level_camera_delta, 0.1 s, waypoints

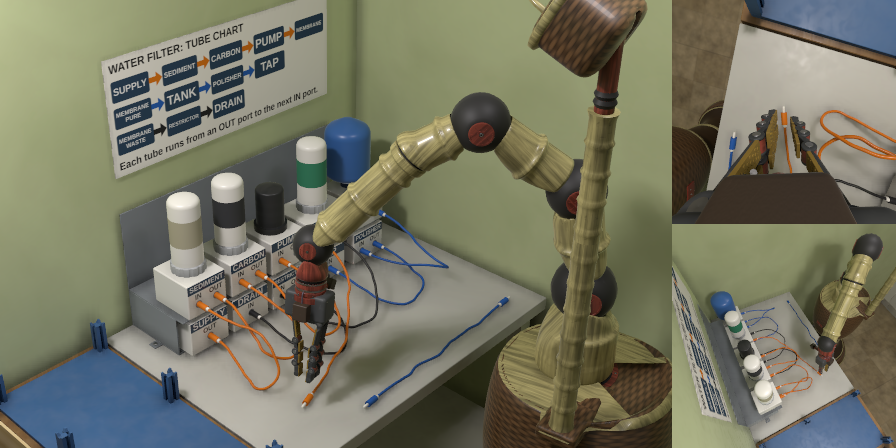R -63 1324 1690, -6 99 -16, -90 1 43, 20. Camera 1418, 0 50 87, 100 0 0

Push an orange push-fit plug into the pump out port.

R499506492499495501500
